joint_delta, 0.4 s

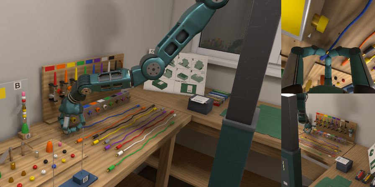R joints -34 27 50 -31 -47 -122, 513 256 862, 1 7 -100, -99 12 0, 9, tips 0 -17 136, 9 5 135, -10 6 135. Torso joints 836. Base. Camera -167 1000 1403, 42 -85 -32, -88 -47 10

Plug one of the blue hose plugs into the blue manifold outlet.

R506449704498290569491t500511494i492495492m510494491 B500500500
